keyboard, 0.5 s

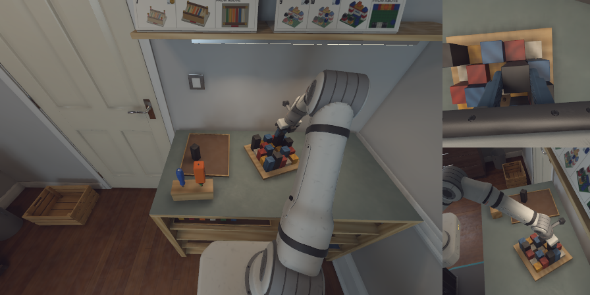R 322 606 687, -10 95 29, 95 -1 32, 36. Base. Camera 755, 0 72 69, 100 0 0

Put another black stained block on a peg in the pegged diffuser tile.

> f26 x8
